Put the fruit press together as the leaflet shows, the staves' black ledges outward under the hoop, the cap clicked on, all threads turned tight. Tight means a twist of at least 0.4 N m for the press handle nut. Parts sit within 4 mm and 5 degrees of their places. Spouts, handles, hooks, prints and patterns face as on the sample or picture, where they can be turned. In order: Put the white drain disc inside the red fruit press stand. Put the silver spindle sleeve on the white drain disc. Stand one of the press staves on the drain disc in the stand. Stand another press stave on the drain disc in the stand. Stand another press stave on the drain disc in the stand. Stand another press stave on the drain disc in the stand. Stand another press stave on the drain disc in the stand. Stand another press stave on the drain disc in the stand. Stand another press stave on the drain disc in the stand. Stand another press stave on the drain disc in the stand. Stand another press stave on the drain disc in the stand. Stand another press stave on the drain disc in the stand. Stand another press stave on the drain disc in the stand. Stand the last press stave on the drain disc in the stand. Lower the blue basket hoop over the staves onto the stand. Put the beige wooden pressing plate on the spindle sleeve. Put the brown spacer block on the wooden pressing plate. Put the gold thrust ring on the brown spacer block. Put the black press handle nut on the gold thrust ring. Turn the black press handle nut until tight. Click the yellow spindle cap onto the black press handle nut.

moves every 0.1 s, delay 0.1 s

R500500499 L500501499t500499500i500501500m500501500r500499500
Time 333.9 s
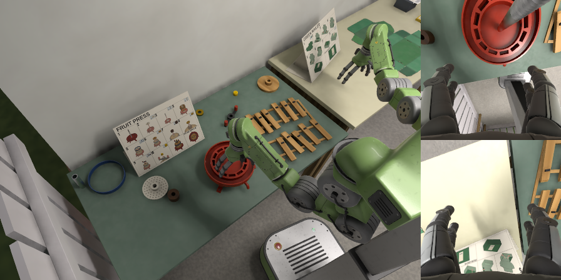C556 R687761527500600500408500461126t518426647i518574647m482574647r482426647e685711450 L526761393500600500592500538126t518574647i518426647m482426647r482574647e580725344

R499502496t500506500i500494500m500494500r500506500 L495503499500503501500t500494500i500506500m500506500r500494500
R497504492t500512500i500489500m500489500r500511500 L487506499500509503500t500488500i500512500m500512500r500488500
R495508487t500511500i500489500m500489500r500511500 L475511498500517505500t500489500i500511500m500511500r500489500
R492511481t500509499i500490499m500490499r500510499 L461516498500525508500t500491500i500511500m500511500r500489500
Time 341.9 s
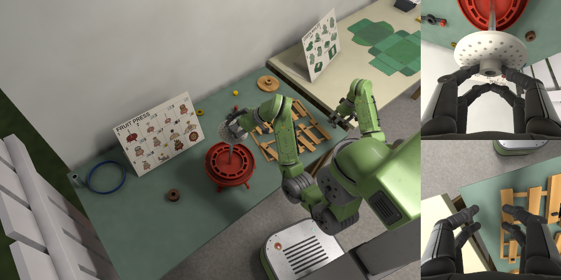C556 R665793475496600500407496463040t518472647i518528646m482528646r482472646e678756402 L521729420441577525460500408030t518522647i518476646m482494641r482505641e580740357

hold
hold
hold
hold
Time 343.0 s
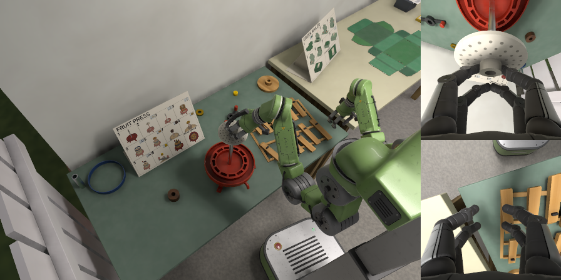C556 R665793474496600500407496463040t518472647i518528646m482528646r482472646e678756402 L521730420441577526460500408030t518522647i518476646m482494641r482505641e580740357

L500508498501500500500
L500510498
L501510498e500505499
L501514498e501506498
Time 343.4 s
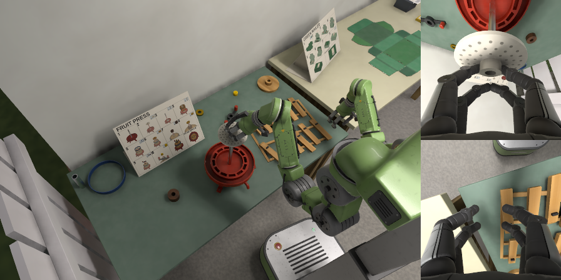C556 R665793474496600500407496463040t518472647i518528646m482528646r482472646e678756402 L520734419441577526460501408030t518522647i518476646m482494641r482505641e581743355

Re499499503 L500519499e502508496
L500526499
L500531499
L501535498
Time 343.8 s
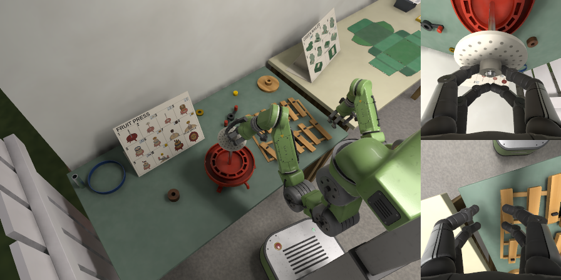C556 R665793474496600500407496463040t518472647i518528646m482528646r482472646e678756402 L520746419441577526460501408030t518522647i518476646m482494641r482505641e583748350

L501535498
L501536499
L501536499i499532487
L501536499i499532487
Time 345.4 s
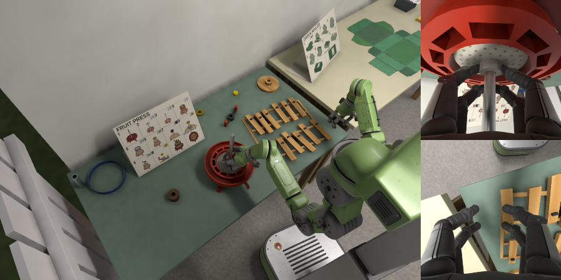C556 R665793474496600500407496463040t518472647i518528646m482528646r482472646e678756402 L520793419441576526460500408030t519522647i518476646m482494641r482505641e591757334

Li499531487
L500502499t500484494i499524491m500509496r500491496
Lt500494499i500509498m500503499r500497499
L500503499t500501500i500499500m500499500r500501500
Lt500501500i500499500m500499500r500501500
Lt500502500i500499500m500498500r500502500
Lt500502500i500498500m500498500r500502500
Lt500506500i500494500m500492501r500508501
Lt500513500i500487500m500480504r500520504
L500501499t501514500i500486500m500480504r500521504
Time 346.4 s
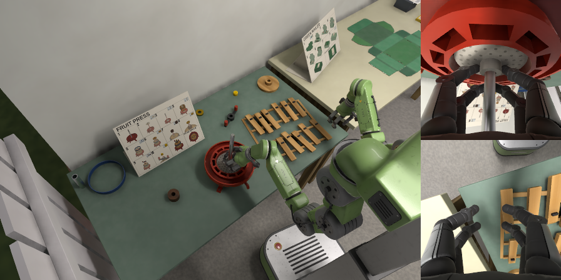C556 R665793474496600500407496463040t518472647i518528646m482528646r482472646e678756402 L520793419441577526460501408039t518527646i518472646m482488642r482512642e591757334

L500494499t501512500i500487500m500484503r500516503
L502485498i500491500m500491501r500509501
L512479494t500498500i500501500
L523477489499500500500t500494500i500507500r500503500
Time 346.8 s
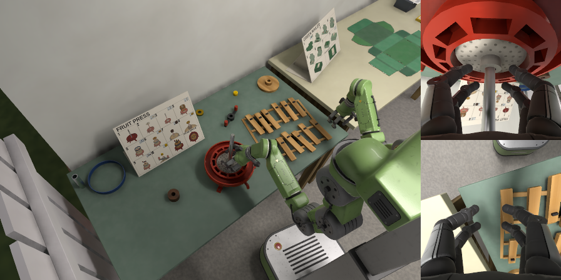C556 R665793475496600500407496463040t518472647i518528646m482528646r482472646e678756402 L523788418441577526460501408066t519540647i518458646m482468646r482531646e592756333

L527472485496504502500t499494500i500508500
L524467482491508504500i500506500
L511457483483515505500t500498500
L498447485476521507500
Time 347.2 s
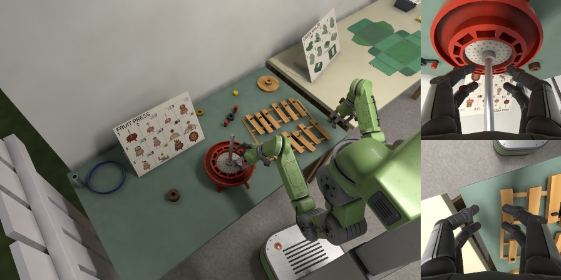C556 R665793474496600500407496463040t518472647i518528646m482528646r482472646e678756402 L532775412440577524452490413052t518534647i518466646m482468646r482533646e593754329

L490442485473523507500e488491529
L486442485473523507500e485490535
L478446484475522505500
L467454484477518503500
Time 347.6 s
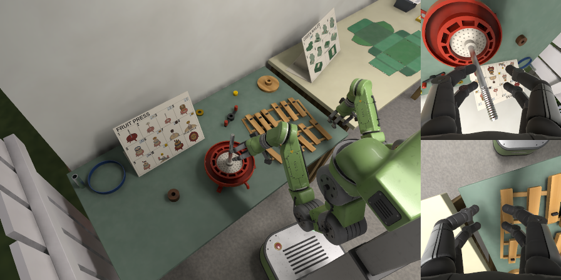C556 R665793475496600500407496463040t518472647i518528646m482528646r482472646e678756402 L527751406439578516430456444051t519533647i518467646m482468646r482533646e588750341

L454473485484510501500
L444492488492502499500
L441510492500495498500
L442521496506491497500
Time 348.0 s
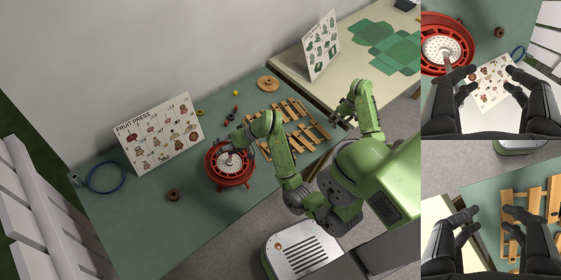C556 R665793474496600500407496463040t518472647i518528646m482528646r482472646e678756402 L506741401441580508424447462051t519533647i518467646m482468646r482533646e576745352

L444528498509488498500
L446530499511485500500
L447532501513483502500
L448534503515483503500
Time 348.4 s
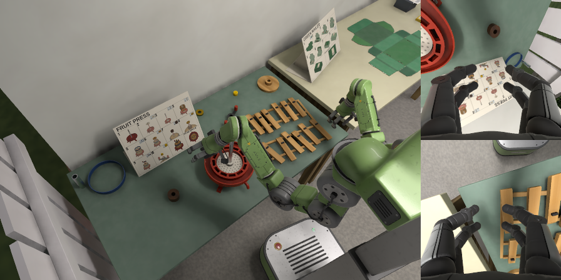C556 R665793474496600500407496463040t518472647i518528646m482528646r482472646e678756402 L479755401442581507434458438051t519533647i518467646m482468646r482533646e566746355

L449536504517482504500
L451537505519481505500
L454537506520481505500
L457536506519482505500
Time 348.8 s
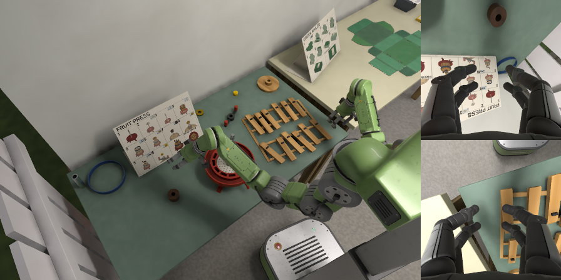C556 R665793474496600500407496463040t518472647i518528646m482528646r482472646e678756402 L460768403437577510452472417051t519533647i518467646m482468646r482533646e559746356

L464532506517485505500
L471526505515488505500
L480518503511491504500
L488512502507494502500
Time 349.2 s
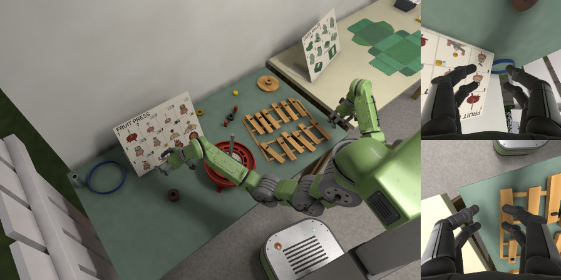C556 R665793474496600500407496463040t518472647i518528646m482528646r482472646e678756401 L444780406431571513472491404051t519533647i518467646m482468646r482533646e553745357

L495507502
L499502501502500501500
L501501500
hold
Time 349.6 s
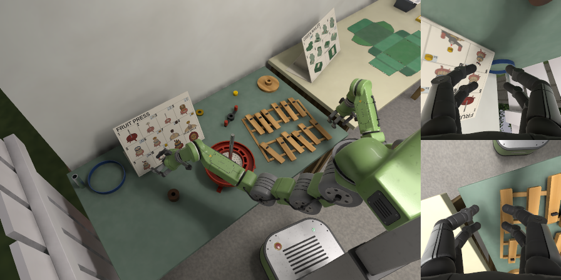C556 R665793474496600500407496463040t518472647i518528646m482528646r482472646e678756401 L442782406430569514476495403051t519533647i518467646m482468646r482533646e552745358

hold
B504502502
B511506505
B520511509
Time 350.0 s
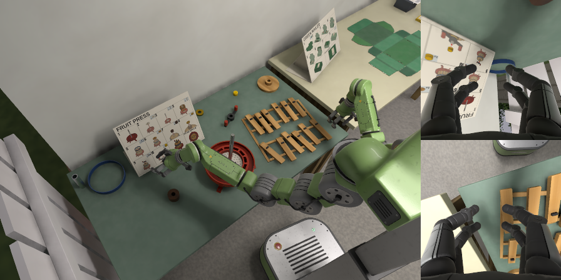C556 R664793475496600501407496463040t518472647i518528646m482528646r482472646e676756403 L441782406429569514476495403051t519533647i518467646m482468646r482533646e550745358

B528516512
B535520516
B540523518
B545525520
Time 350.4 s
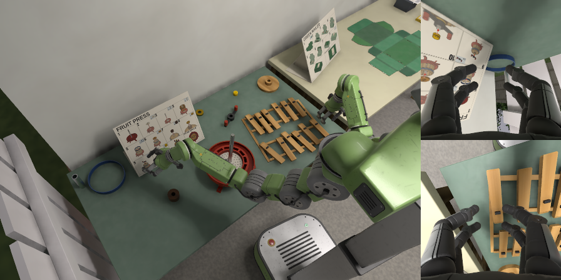C556 R643793487496600500409496458040t518472647i518528646m482528646r482472646e660756415 L424782407429569511481495402051t519533647i518467646m482468646r482533646e536745364

B548528522
B551530524
B552530524
B552530524
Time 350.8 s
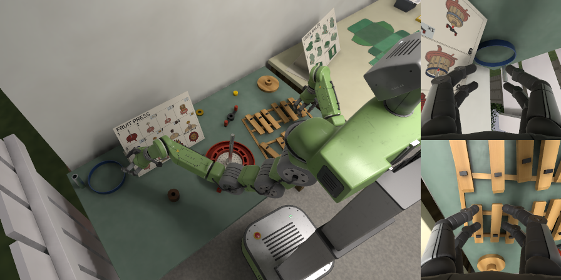C556 R616793500496600500412496453040t518472647i518528646m482528646r482472646e634756431 L402782407428569506487495401051t519533647i518467646m482468646r482533646e514745372

B551529524
B549528523
B545526520
B540523518
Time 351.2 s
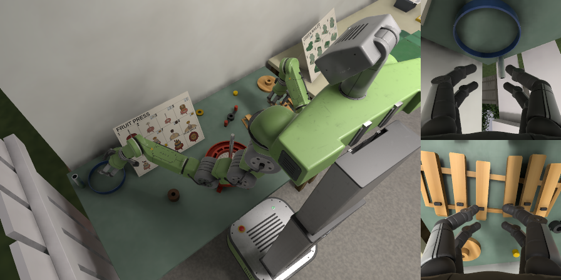C556 R584793512496600500415497447040t518472647i518528646m482528646r482472646e608756444 L377783405428569501494495400051t519533647i518467646m482468646r482533646e492745377

B534519516
B528515513
B520511509
B512507505
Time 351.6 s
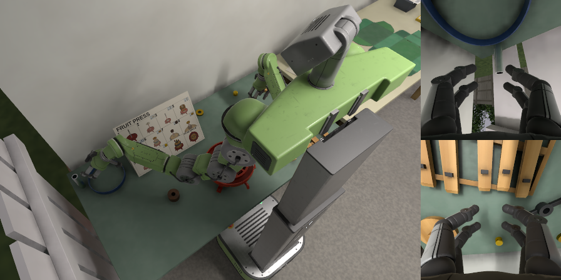C556 R563793519496600499418497443040t518472647i518528646m482528646r482472646e592756451 L361783402428570498498495400051t519533647i518467646m482468646r482533646e480745380

hold
hold
hold
hold
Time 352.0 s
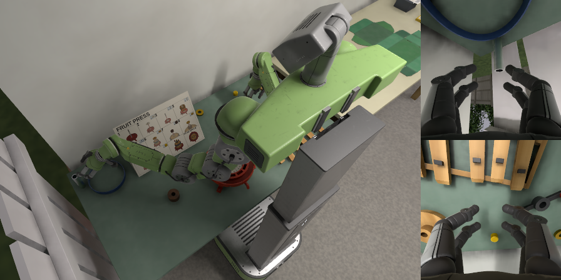C556 R561793520496600500418496443040t518472647i518528646m482528646r482472646e591756452 L359782402428569498499495400051t519533647i518467646m482468646r482533646e478745380

hold
hold
L500501500
hold
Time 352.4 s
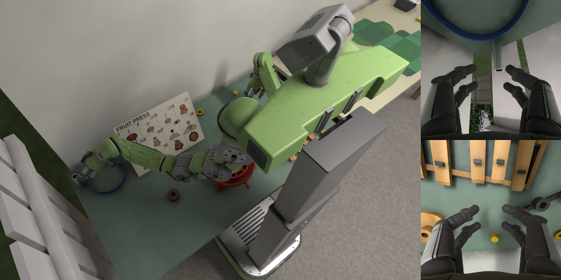C556 R560793520496600499418496443040t518472647i518528646m482528646r482472646e590756452 L359783402428569498499495400051t519533647i518467646m482468646r482533646e478745380

hold
hold
hold
L494499497500498501500t500495500i500505500m500504500r500496500
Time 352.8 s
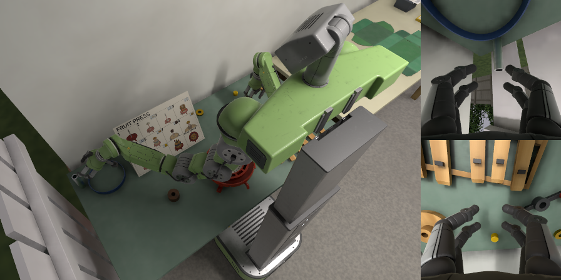C556 R561793520496600499418496443040t518472647i518528646m482528646r482472646e590756452 L359782402428569498499495400051t519533647i518467646m482468646r482533646e478745380

L485497494501496503500
L476494490502494505500t500495500i500505500m500504500r500496500
L472494487503493506500r500497500
L475498488502494506500t500491498i500512497m500512498r500488498
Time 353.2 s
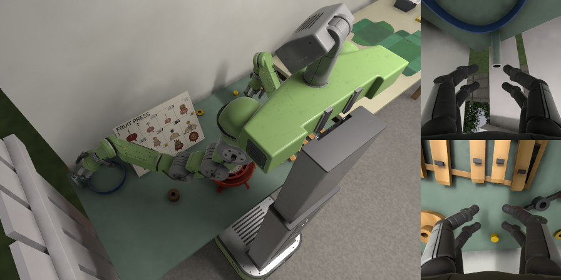C556 R561793520496600499418496443040t518472647i518528646m482528646r482472646e590756452 L350780398424565493507498400040t519528647i518472646m482472646r482529646e472741381

L481505491502496505500t500498500i500502500m500501500r500499500
L490511496501498503500t500502501i500499501m500499501r500501501
L498514498t500504501
L501515500
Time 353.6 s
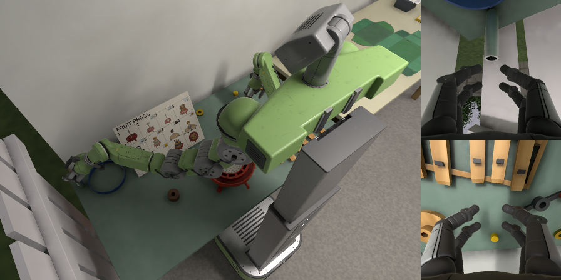C556 R561793520496600499418496443040t518472647i518528646m482528646r482472646e590756452 L344783396422562491511500401035t519526647i518475646m482474646r482526646e467739381

L501515500
L502515500i500499500
L502512500
L501507500
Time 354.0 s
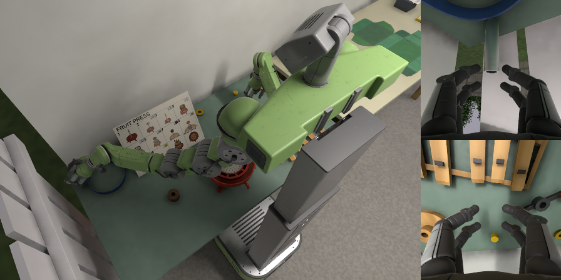C556 R561793520496600499418496443040t518472647i518528646m482528646r482472646e590756452 L344790396422562491511500401038t519527647i518473647m482473647r482527647e467739381

hold
L501500499
hold
hold
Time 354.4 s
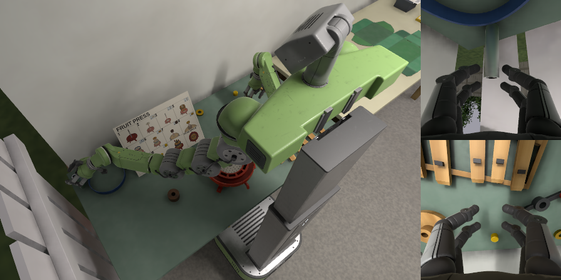C556 R561793520496600499418496443040t518472647i518528646m482528646r482472646e590756452 L344791396422562491511500401038t519527647i518473647m482473647r482527647e467739381

hold
hold
L501499500
hold
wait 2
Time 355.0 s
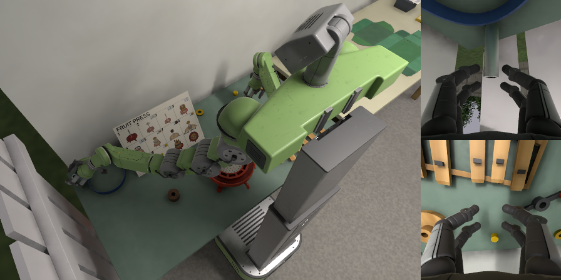C556 R561793520496600499418496443040t518472647i518528646m482528646r482472646e590756452 L344790396422562491511500401038t519527647i518473647m482473647r482527647e467739381

Lt500494500i500506500m500506500r500494500
Lt500488500i500512500m500511500r500488500
Lt500488500i500512500m500512500r500488500
Lt500498499i500503499m500503499r500497499
Lt500494497i500511495m500508496r500492496
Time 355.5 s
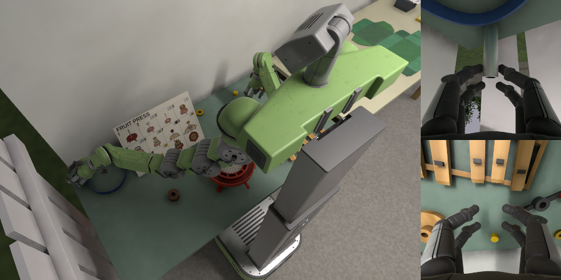C556 R561793520496600499418496443040t518472647i518528646m482528646r482472646e590756452 L344790396422562491511500401024t519519648i518479648m482484647r482516647e467739381

Lt500487493i500521490m500516492r500484492
Lt500483493i500524490m500520491r500480491
Lm500514494r500487494
Lt500482493i500524490m500511496r500490496
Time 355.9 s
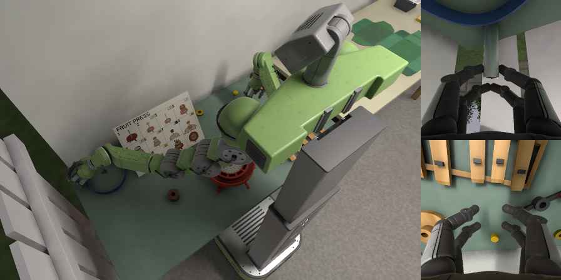C556 R561793520496600499418496443040t518472647i518528646m482528646r482472646e590756452 L344791396422562491511500401021t519518646i518482646m482495642r482506642e467739381

hold
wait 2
L501491500
L502481501
L510472505497502500500
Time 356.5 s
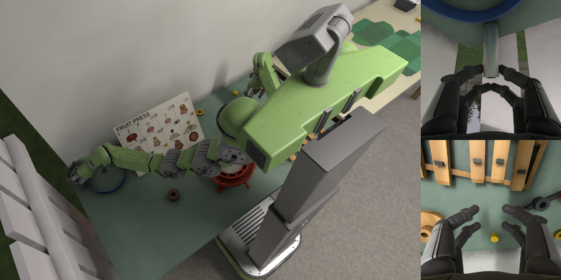C556 R560793520496600499418497443040t518472647i518528646m482528646r482472646e590756452 L344787396422562491511500401021t519518646i518482646m482495642r482506642e468739381

L520468510492505500500
L535470517486510500500
L546473523481513499500
L551476526480514499500
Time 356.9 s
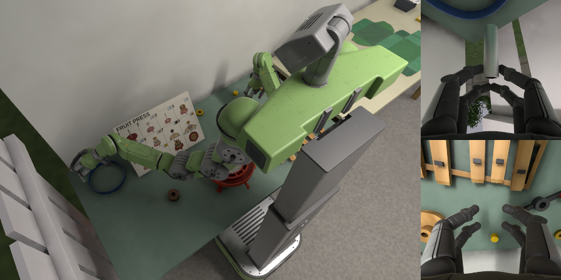C556 R561793520496600499418497443040t518472647i518528646m482528646r482472646e590756452 L358774403421560490497481402021t519518646i518482646m482495642r482506642e480745382

L551476526481513499500
L551476526485512499500
L551475526490511498500
L550476526496509498500
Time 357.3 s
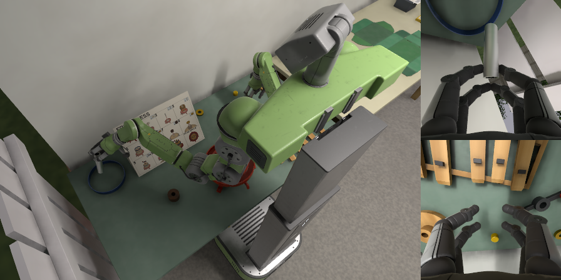C556 R561793520496600499418496443040t518472647i518528646m482528646r482472646e590756452 L380763414420559492479460411021t519518646i518482646m482495642r482506642e494750382

L549475527502507498500
L549475528510505497500
L548474528516503496500e515500499
L547475528518502495500e512499500
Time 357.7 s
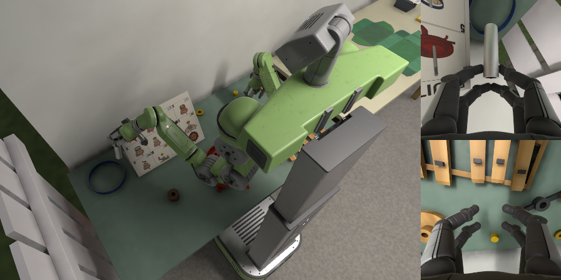C556 R561793520496600499418496443040t518472647i518528646m482528646r482472646e590756452 L404750427423563508471476408021t519518646i518482646m482495642r482506642e504751380

L546475530518503495500e510498501
L546475531515504496500
L546476532512505496500
L546476533509507497500
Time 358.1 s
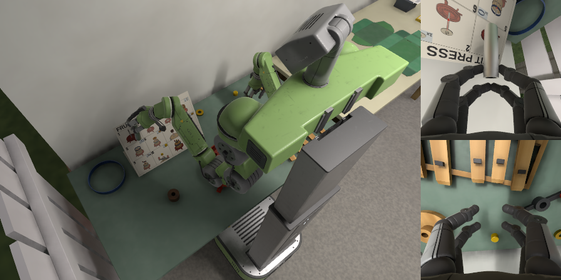C556 R561793520496600499418496443040t518472647i518528646m482528646r482472646e590756452 L421740439427564524465495406021t519518646i518482646m482495642r482506642e509750380

L545476533506508498500
L544478533503509500500
L541479532502509500500
L535483527501508500500
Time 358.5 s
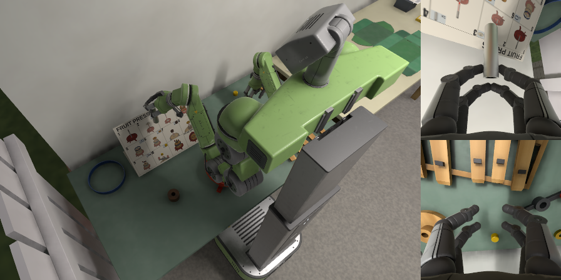C556 R561793520496600499418496443040t518472647i518528646m482528646r482472646e590756452 L440730454431562536454500411021t519518646i518482646m482495642r482506642e511747384

L528486522500507501500
L520490516500505501500
L513494510500503500500
L506498504500502500500
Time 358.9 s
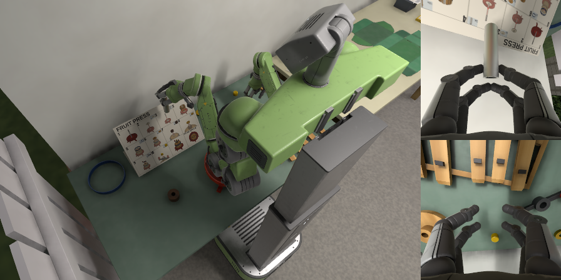C556 R561793520496600499418496443040t518472647i518528646m482528646r482472646e590756452 L450725462433562541447499415021t519518646i518482646m482495642r482506642e512745388

L502500501
hold
hold
hold
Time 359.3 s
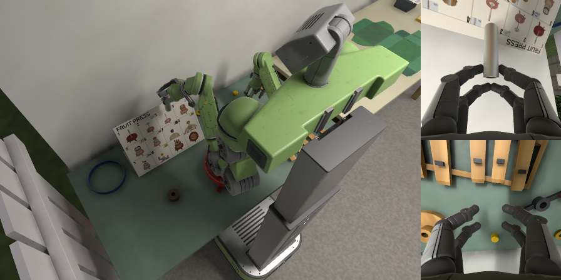C556 R561793520496600499418496443040t518472647i518528646m482528646r482472646e590756452 L450725462433562542447500415021t519518646i518482646m482495642r482506642e512745388

hold
L500501498
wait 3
R500499499 L501499499
R500492499e499490502 L501492499e498491505
R500484499e499481502 L500484499e498483505
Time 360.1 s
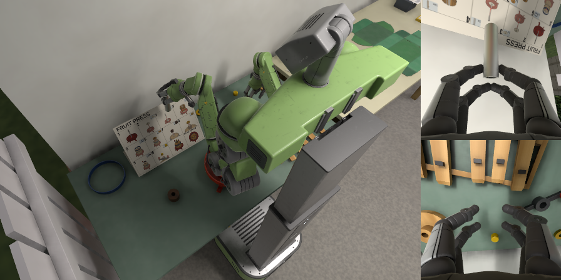C556 R561791520496600499418496443040t518472647i518528646m482528646r482472646e590755452 L450723462433562542447500415021t519518646i518482646m482495642r482506642e512744388

R501480500e499477502 L500479498e498477504
R501482499e499478502 L501481498e499478502
R500487499e499483501 L501486498e499482501
Re499491501
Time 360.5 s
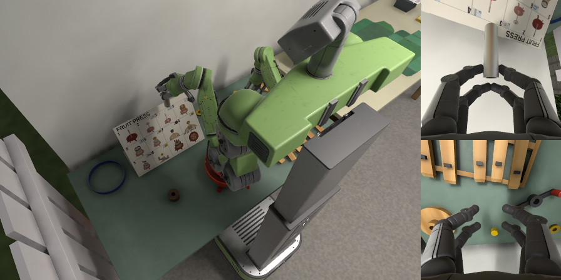C556 R561784520496600499418496443040t518472647i518528646m482528646r482472646e590746452 L450715462433561542447500415021t519518646i518482646m482495642r482506642e512735388

hold
Lt500482492i500523491r500489495
L500500500
hold
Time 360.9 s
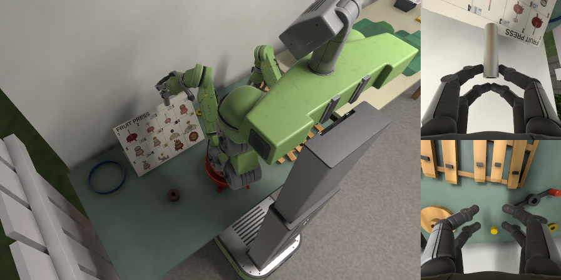C556 R561783520496600499418496443040t518472647i518528646m482528646r482472646e590746452 L450715462433562542447500415021t519518646i518481646m482495642r482506642e512735388

B499500500
B493498503
B483495508
R502500498 B471492514
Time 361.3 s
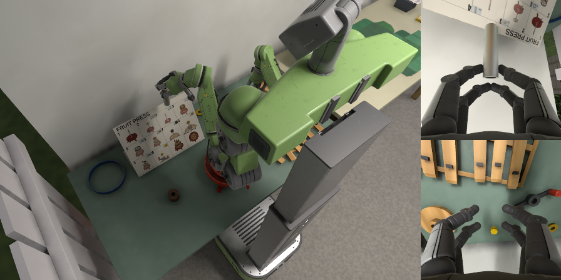C556 R561783519496600499419496442040t518472647i518528646m482528646r482472646e592746450 L450715460433562541447500415021t519518646i518481646m482495642r482506642e515735385

B461489519
B452487524
B445485527
B441483529
